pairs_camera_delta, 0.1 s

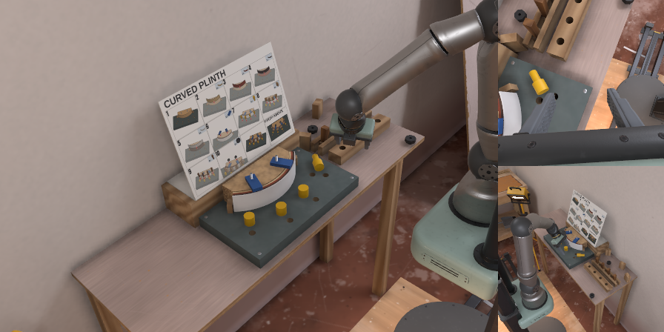R 289 -66 1525, 19 36 91, 95 18 -27, 68. Base. Camera 1958, -7 -78 -63

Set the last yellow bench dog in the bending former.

position x=-16 y=+10 z=+0 rotation rx=+2.7 ry=-4.6 rz=-4.9 | base forward=+0 left=+0 turn_left=+0.0
